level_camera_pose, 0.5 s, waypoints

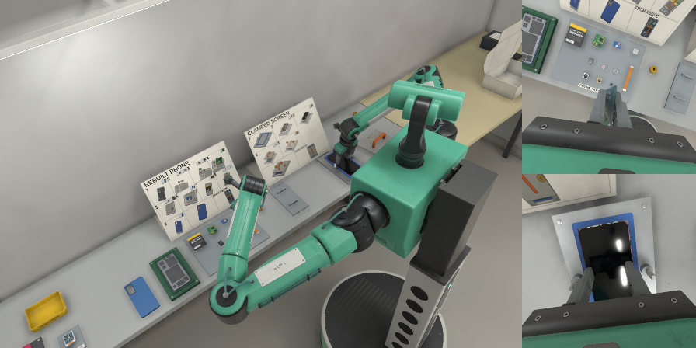R 263 1321 1371, -10 99 13, 81 0 59, 50. L -175 1121 924, -29 91 29, 71 0 71, 11. Base. Camera 1357, -7 71 70, 100 9 0
R566830593490599513581500559050 L456780481471591529571500571011 B500500500

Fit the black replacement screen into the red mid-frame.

R566831593490599513581500559041 L456780481471591529571500571010
